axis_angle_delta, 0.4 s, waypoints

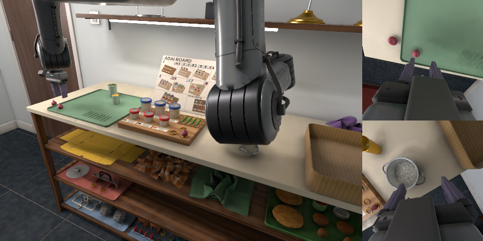R 315 -337 958, 32 -13 -94, -39 -92 0, 94. L 313 657 888, 0 -1 -100, 6 -100 1, 42. Base. Camera -416 -372 1289, 82 38 -43, 43 -90 3

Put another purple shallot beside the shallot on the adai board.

right position: 0.0 -0.1 0.0; rotation: -0.75 0.57 -0.33 0.1
left position: -0.1 2.4 -2.3; rotation: 0.99 0.06 -0.12 0.3
